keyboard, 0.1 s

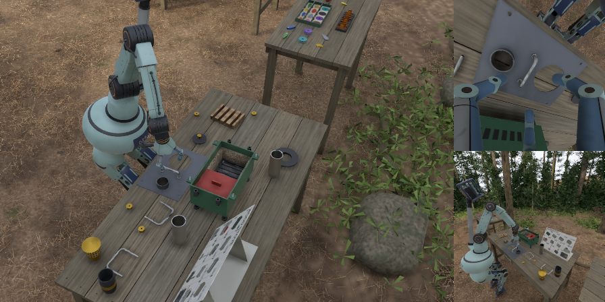R -198 1455 1361, 8 98 16, 42 -18 89, 85, tips 0 -50 146, 43 25 146, -44 25 147. Base. Camera 1575, 3 71 70, 100 -5 0

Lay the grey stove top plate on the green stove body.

> f5
